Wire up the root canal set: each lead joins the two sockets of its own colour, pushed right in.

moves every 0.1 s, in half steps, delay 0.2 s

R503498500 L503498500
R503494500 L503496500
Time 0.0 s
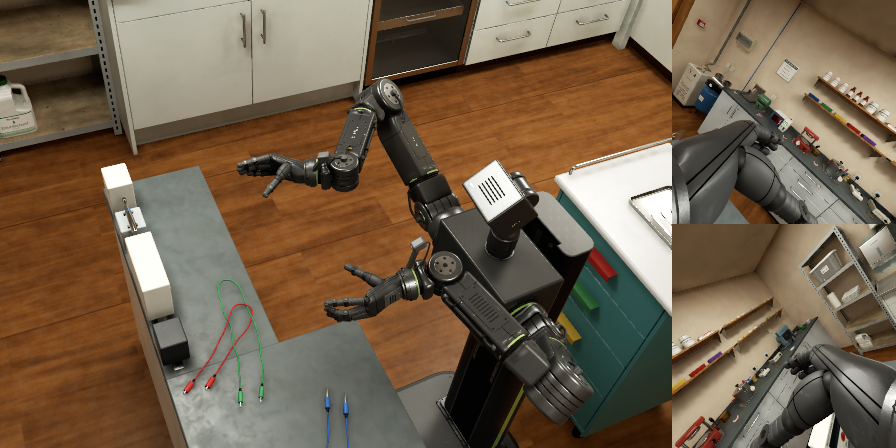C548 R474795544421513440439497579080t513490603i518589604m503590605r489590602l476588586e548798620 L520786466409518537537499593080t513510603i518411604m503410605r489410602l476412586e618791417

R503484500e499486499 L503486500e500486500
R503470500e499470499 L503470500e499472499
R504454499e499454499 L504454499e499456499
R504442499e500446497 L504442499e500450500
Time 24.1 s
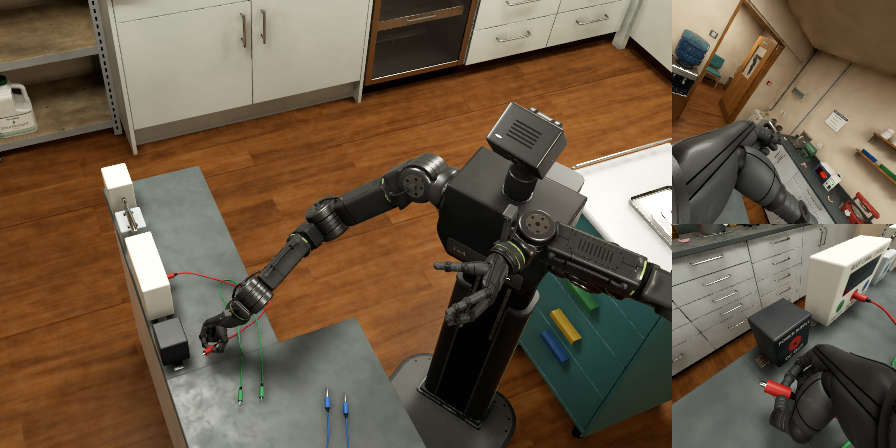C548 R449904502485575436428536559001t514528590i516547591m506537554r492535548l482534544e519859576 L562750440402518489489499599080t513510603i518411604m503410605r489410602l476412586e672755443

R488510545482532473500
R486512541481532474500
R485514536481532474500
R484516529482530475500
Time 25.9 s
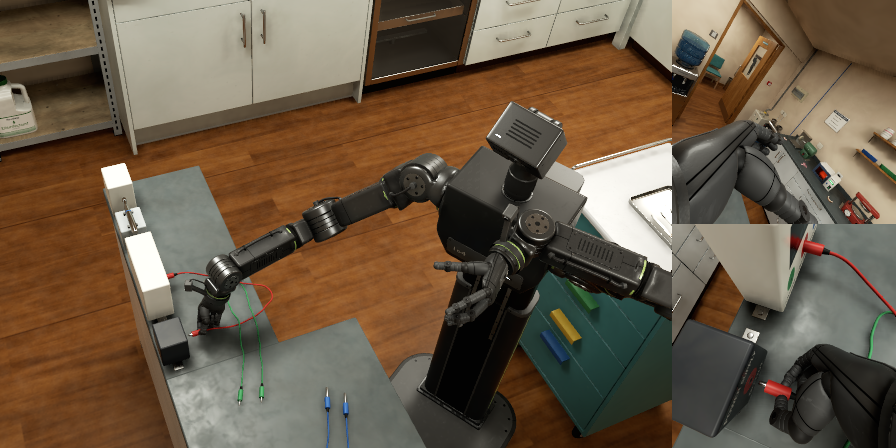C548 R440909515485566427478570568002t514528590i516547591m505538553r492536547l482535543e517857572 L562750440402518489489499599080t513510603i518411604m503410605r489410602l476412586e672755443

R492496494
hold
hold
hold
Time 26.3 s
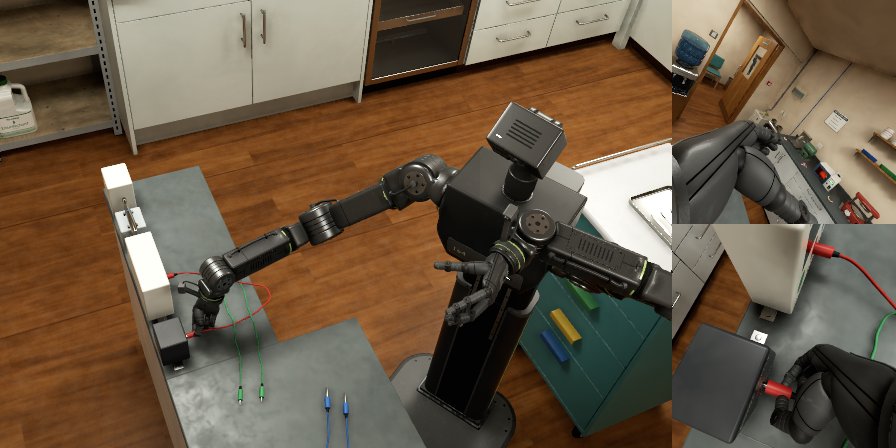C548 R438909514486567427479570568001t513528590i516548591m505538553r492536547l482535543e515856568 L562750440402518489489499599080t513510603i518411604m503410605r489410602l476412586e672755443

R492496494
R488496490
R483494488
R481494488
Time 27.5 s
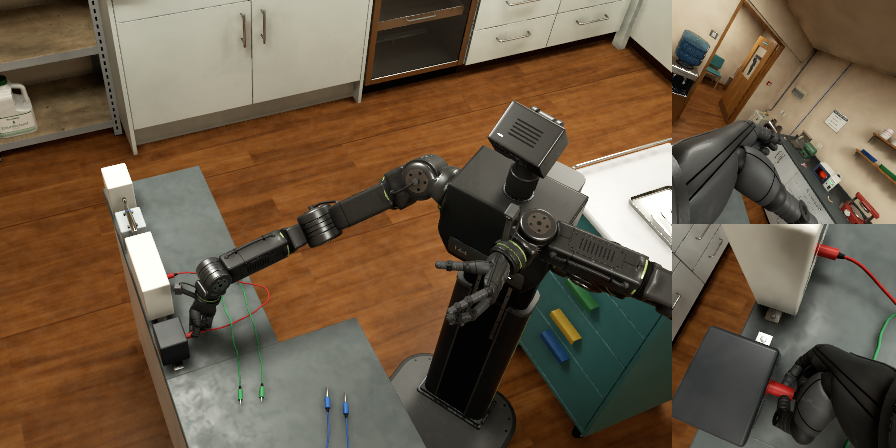C548 R436909513485567427479570568001t511529589i515548591m505538553r492536547l482535543e513854565 L563750440402518489489499599080t513510603i518411604m503410605r489410602l476412586e671755443

Rt499499500i499501500
Rt500498500i500501500
Rt500494500i499506499m500500501r500499501l500499501
Rt501488501i498512499m500499505r500499504l500500502
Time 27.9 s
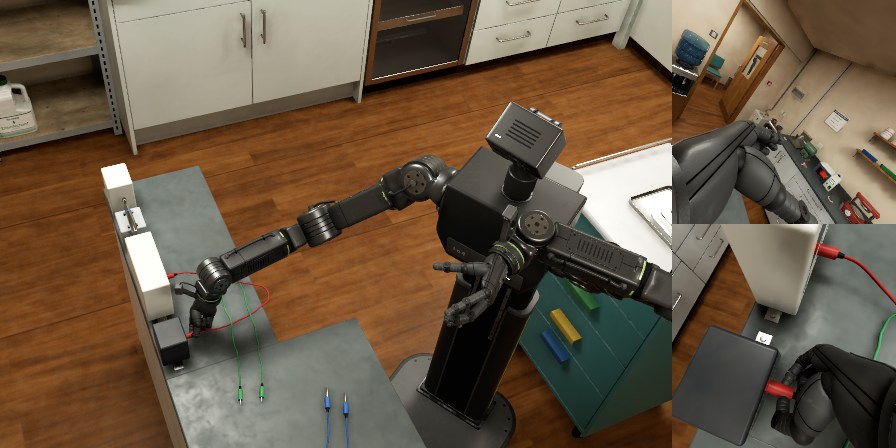C548 R436909513485567427479570568004t511527589i515551592m505538553r492536547l482535543e514855566 L562751440402518489489499599080t513510603i518411604m503410605r489410602l476412586e671755443

Rt501492501m500498506r500499503l500499503
Rt501497501i499505500m500499506r500499506l501498505
R504496502t501501500m500500505
Rt501501500i500499500l500500502
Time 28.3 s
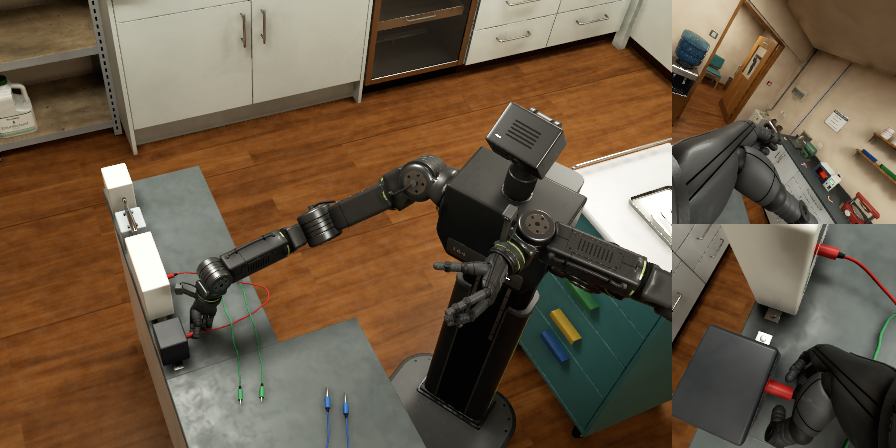C548 R436909513486567427479570568019t512517590i514561591m505536557r492535550l481535545e514855566 L562750440402518489489499599080t513510603i518411604m503410605r489410602l476412586e672755443

Rr500500502l500500501
Rl500500501
hold
Rl500500501
R503496503
R504490507
R504480516
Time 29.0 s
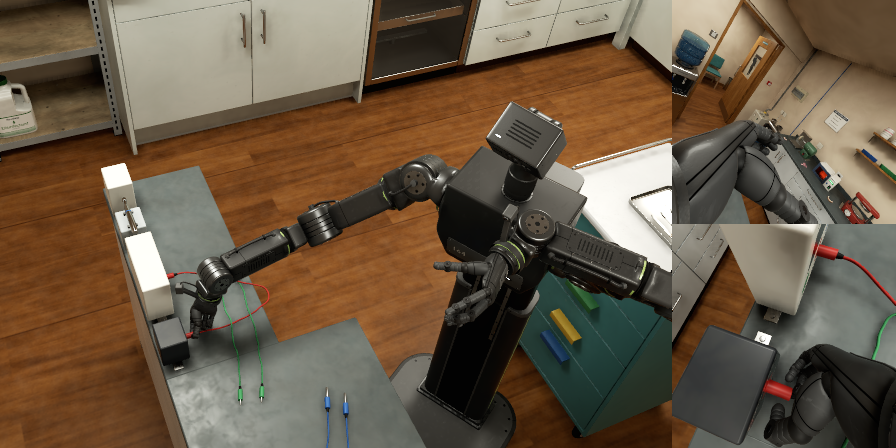C548 R437909513486567427479570568018t513518590i514561591m505536562r492534556l482533549e514855567 L562750440402518489489499599080t513510603i518411604m503410605r489410602l476412586e672755443

R506466524e496490537
R514464523501494504500e496486551
R524472513503484511500e500488555
R534484498505474517500e509496547
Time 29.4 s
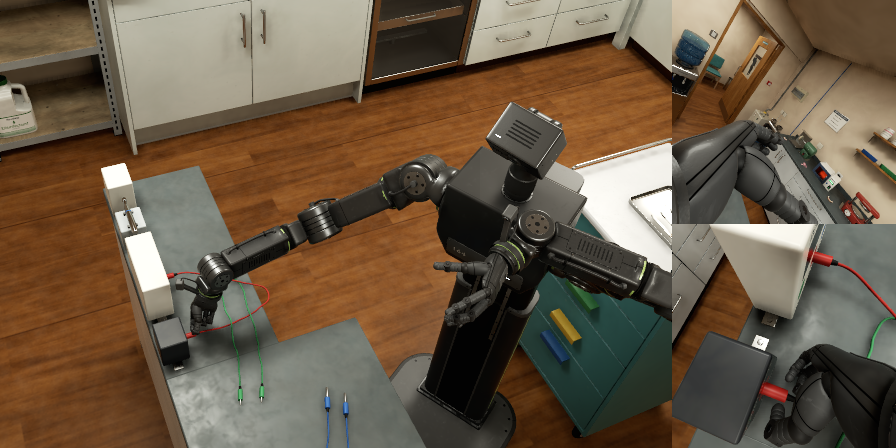C548 R437907514485567427479570568018t513518590i514561591m505536562r492534556l482533550e514855570 L562750440402518489489499599080t513510603i518411604m503410605r489410602l476412586e672755443

R540488484507468521500e513502540
R544490477509464524500e513504534
R545492471508462526500e512502530
R545492469508460526500
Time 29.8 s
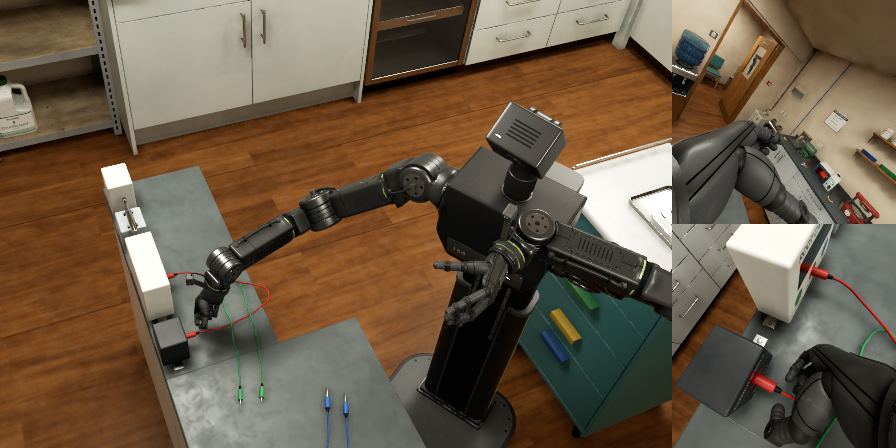C548 R442902516489568427464565567018t513518590i514561591m505536562r492534556l482533550e515854579 L562750440402518489489499599080t513510603i518411604m503410605r489410602l476412586e672755443

R543494467508460526500
R543496464508462526500
R541496461508462526500e513512505
R541498459508462526500e513514499
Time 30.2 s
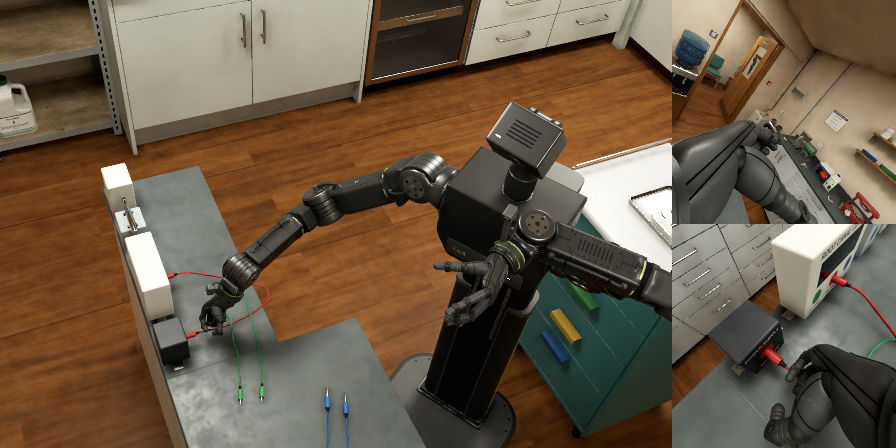C548 R449901510495570429439554558018t513518590i514561591m505536562r492534556l482533550e517854584 L562750440402518489489499599080t513510603i518411604m503410605r489410602l476412586e672755443

R538498459508462526500
R538502459508462526500
R538502459508462526500
R536504460508462526500
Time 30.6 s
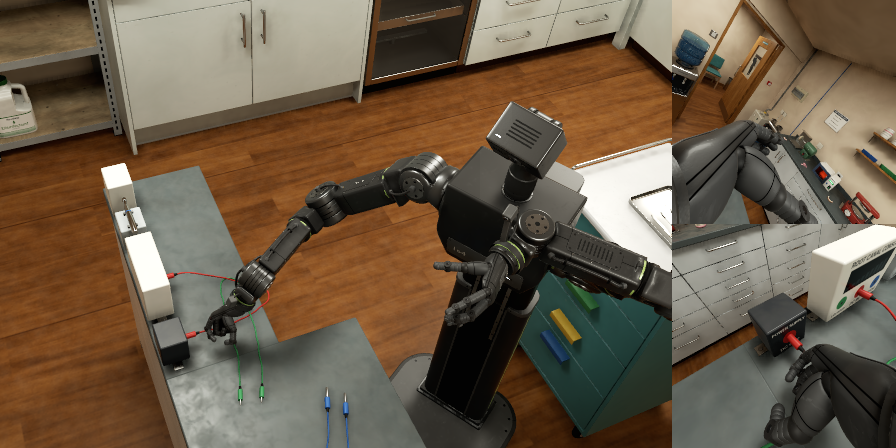C548 R456901503500574432420540544018t513518590i514561591m505536562r492534556l482533550e519856585 L562750440402518489489499599080t513510603i518411604m503410605r489410602l476412586e671755443

R534506460508462526500
R532508461509462527500
R532510464509462527500
R531512468508462526500
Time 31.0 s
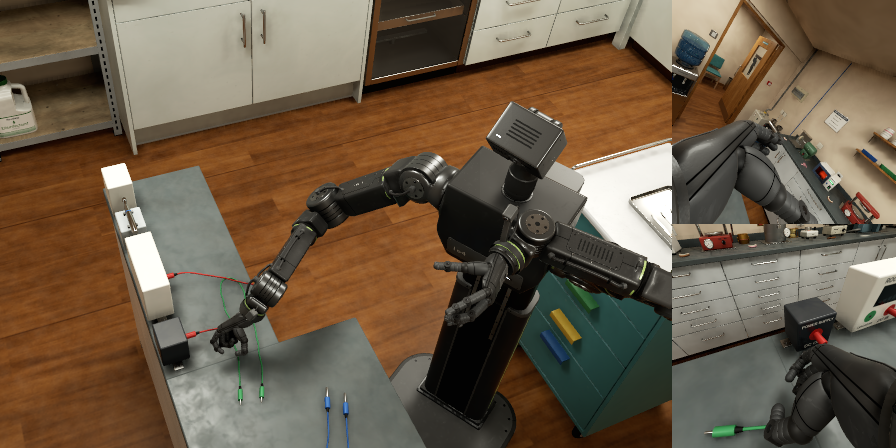C548 R462902496503577437406524525018t513518590i514561591m505536562r492534556l482533550e520857585 L562750440402518489489499599080t513510603i518411604m503410605r489410602l476412586e671755443

R528512471506464524500
R523512475507468521500
R519510482505474517500
R513508490504484513500
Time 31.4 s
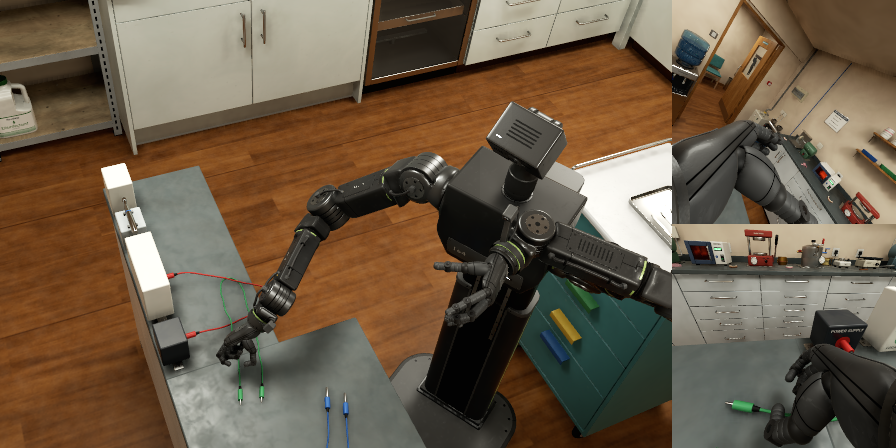C548 R467905490504581442400508503018t513518590i514561591m505536562r492534556l482533550e520857584 L562750440402518489489499599080t513510603i518411604m503410605r489410602l476412586e672755443

hold
R503500500
R501498501500498500500
hold
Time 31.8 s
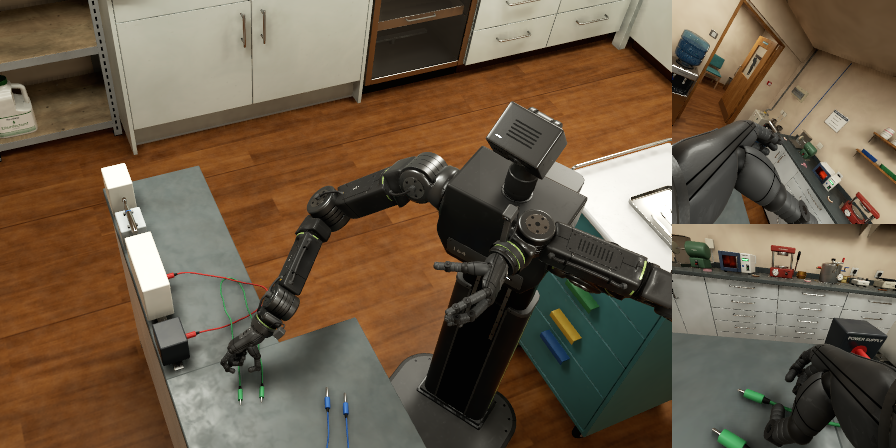C548 R470907488504583445400499492018t513518590i514561591m505536562r492534556l482533550e520858583 L562750440402518489489499599080t513510603i518411604m503410605r489410602l476412586e672755443

hold
hold
hold
hold
R500498500
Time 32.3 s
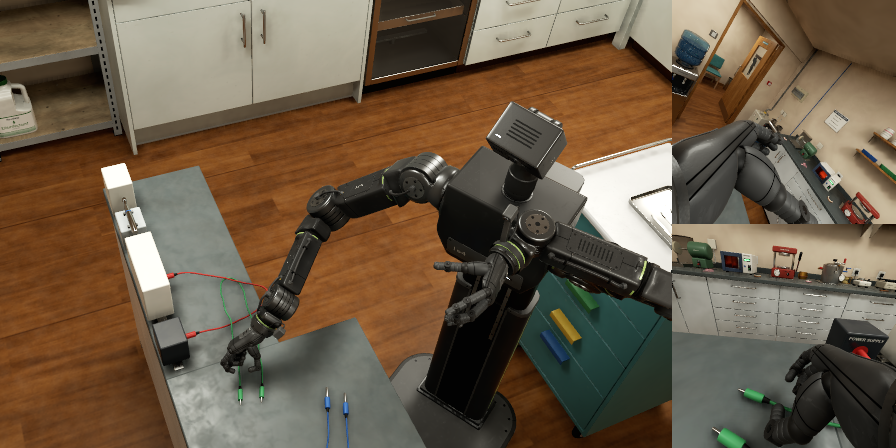C548 R470907488505583445400499491018t513518590i514561591m505536562r492534556l482533550e520858583 L562750440402518489489499599080t513510603i518411604m503410605r489410602l476412586e672755443

hold
hold
hold
R501516480t501502500i500498500
R500532462499500499500t501505500i501495500
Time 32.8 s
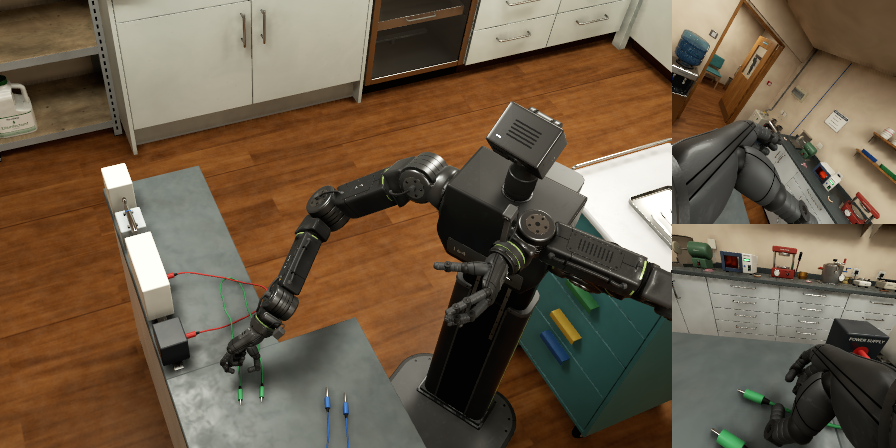C548 R469907488505583445400499491018t513518590i514561591m505536562r492534556l482533550e520858583 L562750440402518489489499599080t513510603i518411604m503410605r489410602l476412586e672755443

R500544450499498499500
R500544456i500495500e506520445
R504536472i500495500
R502526487t500501500i500495500
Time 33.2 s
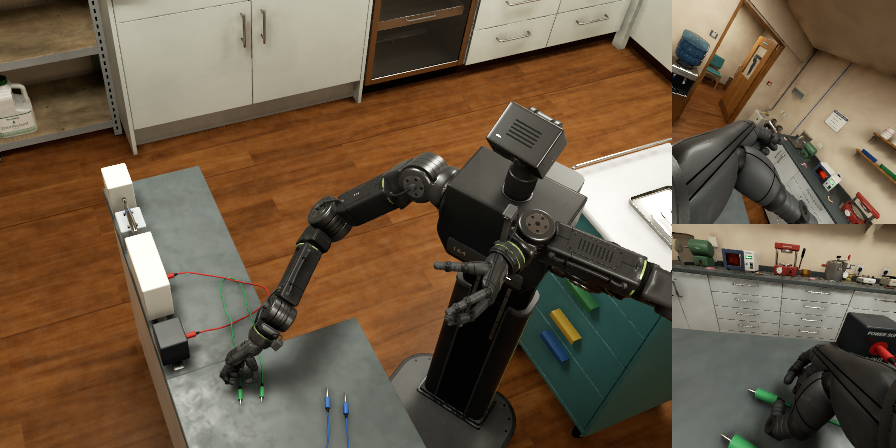C548 R469912482505583444400500490012t514522590i515557591m505536562r492534556l482533550e521861577 L562750440402518489489499599080t513510603i518411604m503410605r489410602l476412586e671755443

R503514497t500502500i500495500
Rt500503500i500495500
Rt500503500i500495500
Rt500503500i501495500
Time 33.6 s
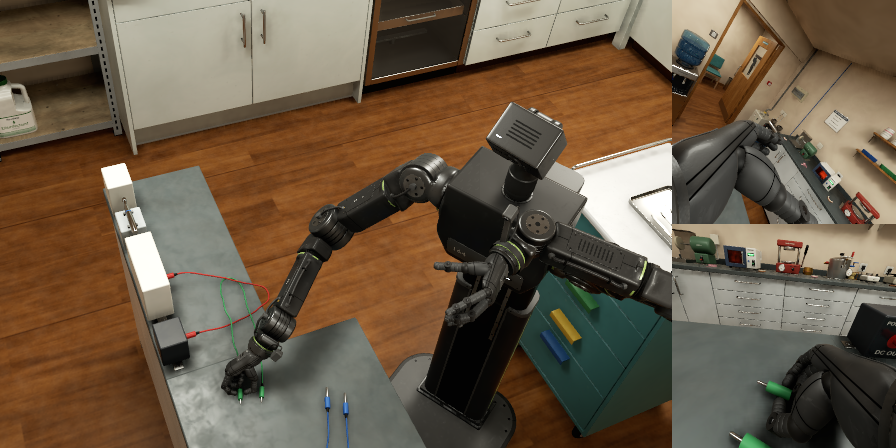C548 R469917479506583444401500490007t514524590i515551591m505536562r492534556l482533550e522863572 L562750440402518489489499599080t513510603i518411604m503410605r489410602l476412586e672755443

Rt500501500i500499500
R501500501t501509496i502491495m500500499r500500499l500500499
Rt502519489i504482487m500500498r500500497l500500498
Rt503522486i505480484m500500497l501500498
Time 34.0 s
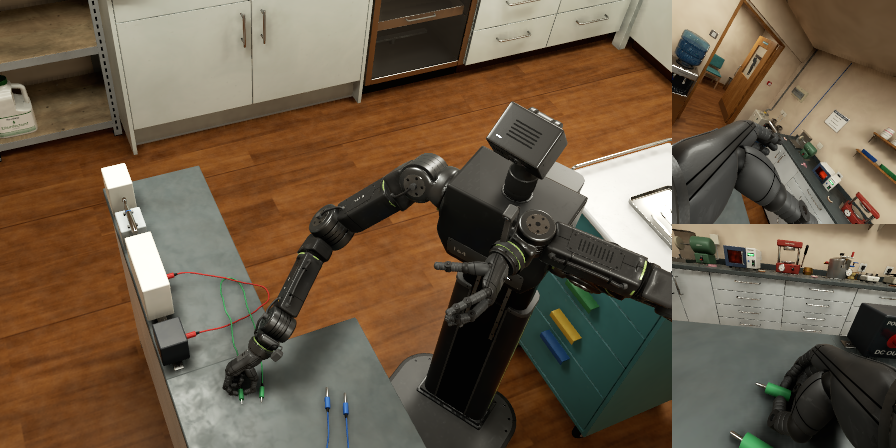C548 R469917479506583444401500490003t515526591i515548592m506536562r492534556l482533550e522863571 L562750440402518489489499599080t513510603i518411604m503410605r489410602l476412586e672755443

Rt502518490i503483488m500500497l501501498
R500492506500504497500t502516492i503486491m500500497r500500498l501501498
R494482517497510491500t503518490i504483489m500500497r500500498
R485470531493518484500t502516491i503484490r500500498l500500498
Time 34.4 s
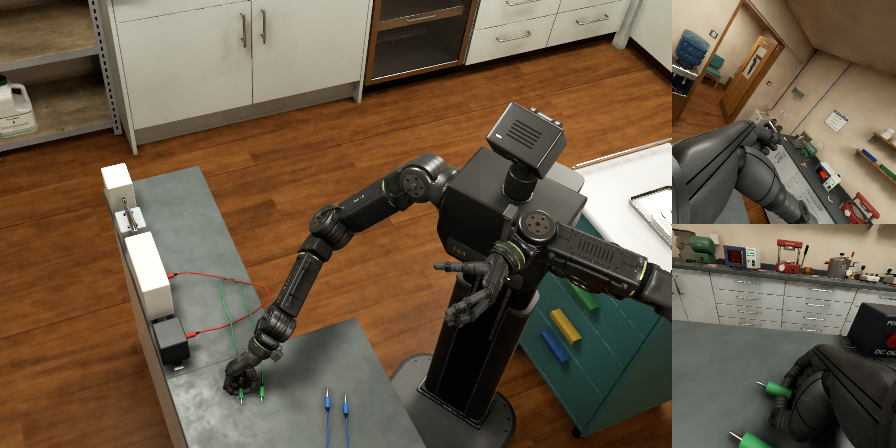C548 R469917479506583444401500490001t515528590i516546591m506537558r492534553l482534547e522863571 L562750440402518489489499599080t513510603i518411604m503410605r489410602l476412586e672755443

R478462546491526479500t501512494i502488493m500500497r500500498l500500498
R473458559487532474500r500500498
R471460569488534473500t502512494m500500498r500500498l500500498
R468466574488534473500m500501498r500501498
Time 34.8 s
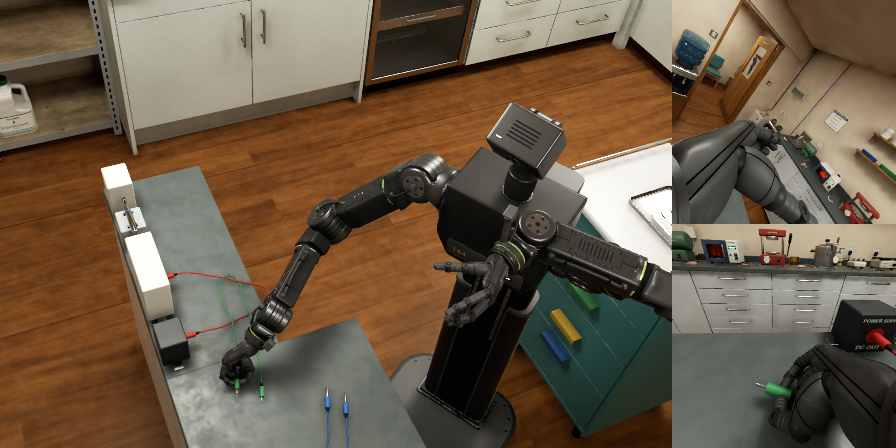C548 R466913484507580440401510502001t514528590i516546592m506537555r492534550l482534545e521861575 L562750440402518489489499599080t513510603i518411604m503410605r489410602l476412586e672755443

R467472578488534473500t503515492i502486490e487470548
R464478581488534473500i502486491l500501499
R464482584489534471500t502512494i501488493r499501499
R461486587488534473500
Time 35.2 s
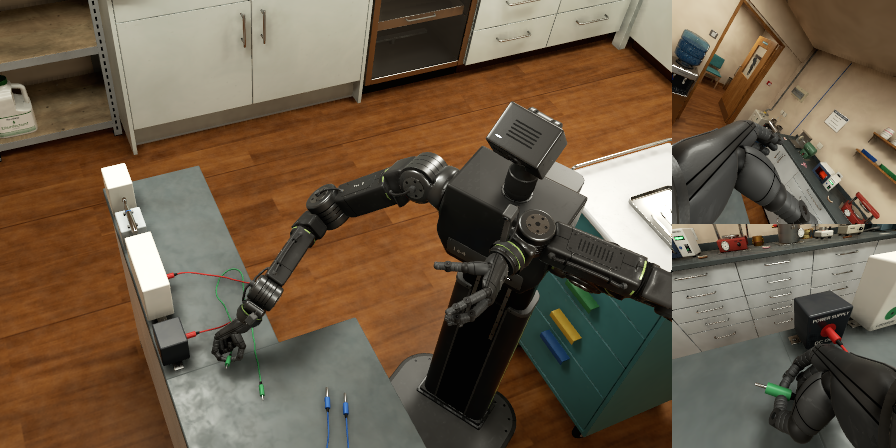C548 R461907495507575434405525519001t514528590i517546592m506537553r492534548l482534543e520857584 L562750440402518489489499599080t513510603i518411604m503410605r489410602l476412586e672755443

R461490587488534473500
R459494588488534473500
R459496588489534471500
R459500588489534471500
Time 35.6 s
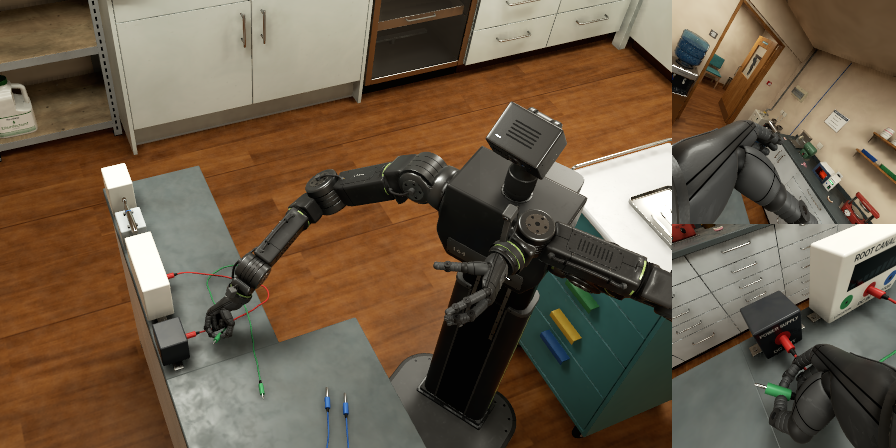C548 R453905512504568426419545537001t514528590i517546592m506538553r491535547l482535543e519852592 L562750440402518490489499599080t513510603i518411604m503410605r489410602l476412586e672756443

R458504587488534473500
R460506582488534473500e494484508
R460508580488534473500e490486501
R458508575488534473500
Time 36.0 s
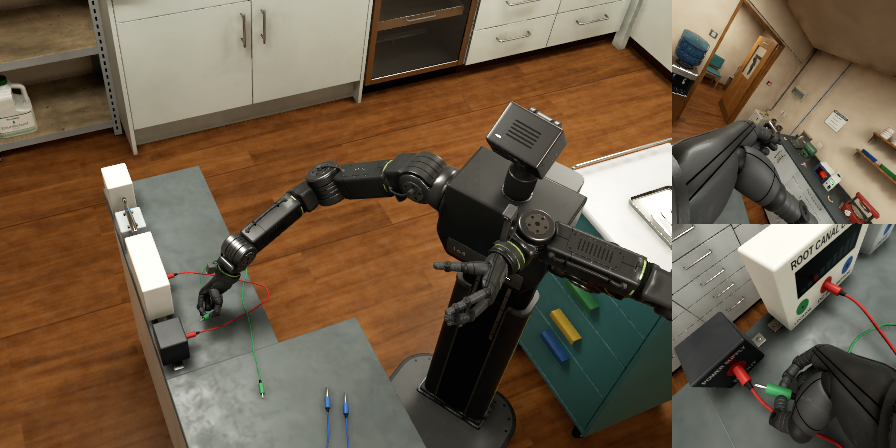C548 R445905527500561421437561548001t514528590i517546592m506538553r491535547l482535543e518848596 L562750440402518490489499599080t513510603i518411604m503410605r489410602l476412586e672756443

R459510570488534473500
R460510563489532474500t503514493i501487491r500501499
R462512556489532474500t504516491i502485489
R468510544492528477500t504519489i503483487
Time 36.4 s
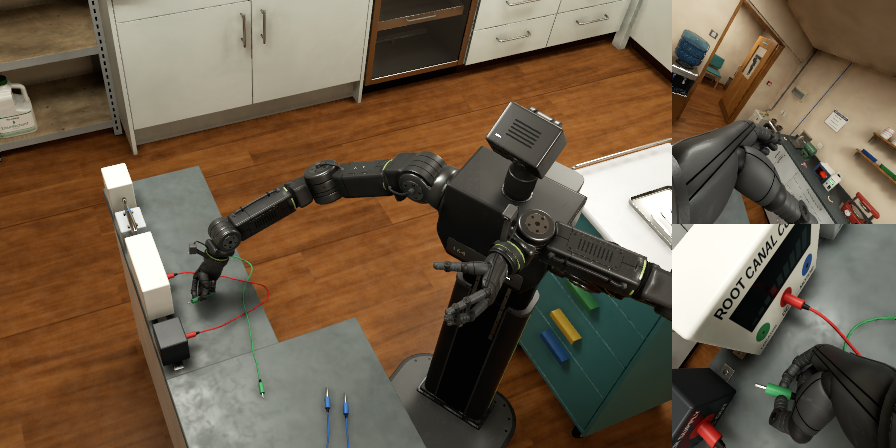C548 R436907540493556417459574553001t514528590i517546592m506538553r491535547l482535543e517846596 L562750440402518489489499599080t513510603i518411604m503410605r489410602l476412586e672755443

R475508532493524481500t504521487i504481485
R485504519496516487500t503521488i504481486
Rt502516491i503485490m500501499
Rt501513494i502488493
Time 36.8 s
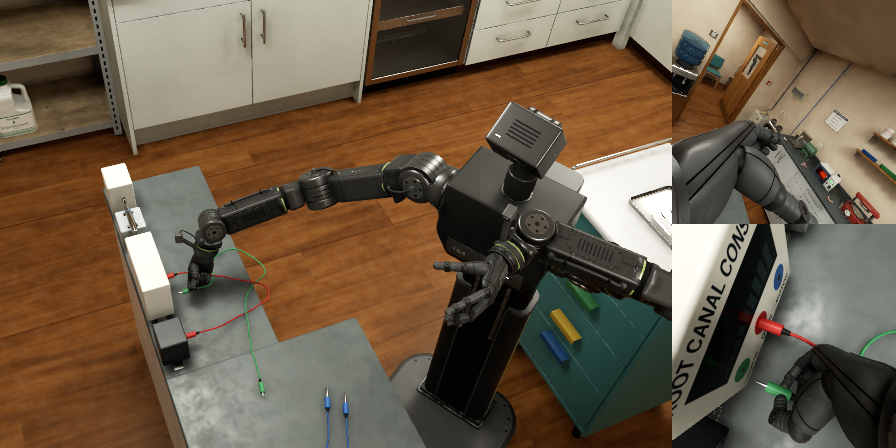C548 R431908547488553416477581554001t515528590i516546591m506538553r491536547l482535543e513846590 L562750440402518489489499599080t513510603i518411604m503410605r489410602l476412586e672755443

Rt502513494
hold
hold
hold
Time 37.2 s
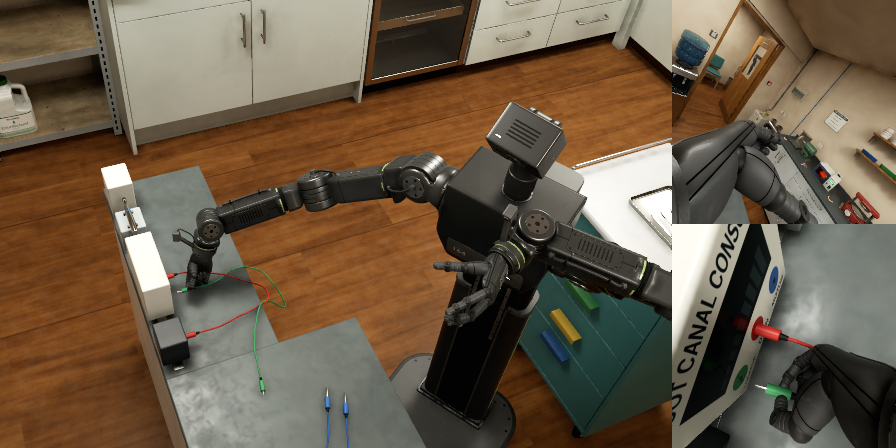C548 R430909548486552416482582554002t514528590i517546592m506538552r491536547l482535543e512846588 L562750440402518489489499599080t513510603i518411604m503410605r489410602l476412586e672755443

hold
hold
hold
hold
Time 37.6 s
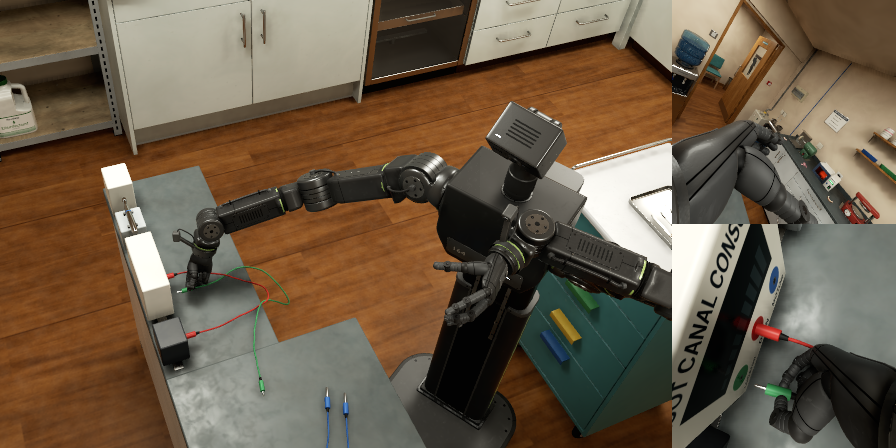C548 R430909548486553416482582554002t514528590i517546592m506539552r491536547l482535543e512846588 L562750440402518489489499599080t513510603i518411604m503410605r489410602l476412586e672755443

hold
hold
hold
hold
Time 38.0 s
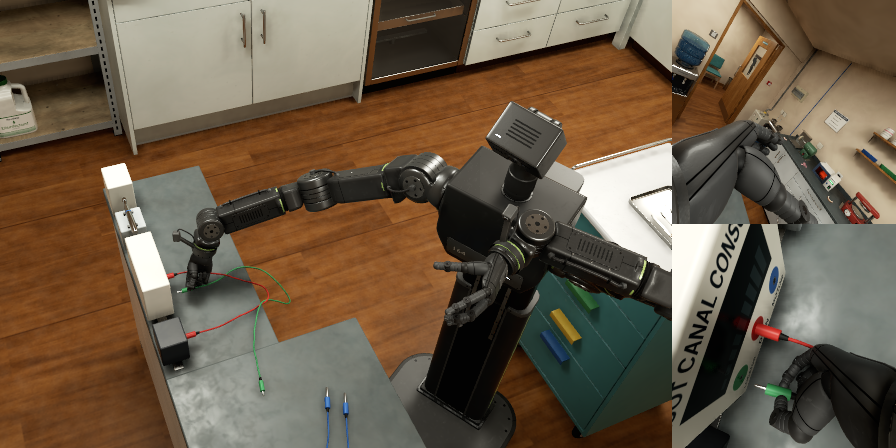C548 R430909548486553416482582554002t514528590i517546592m506539552r491536547l482535543e512846588 L562750440402518489489499599080t513510603i518411604m503410605r489410602l476412586e672755443

hold
R497498497502504496500
R493496496505506490500
R489496494506508486500
R490496493507508485500
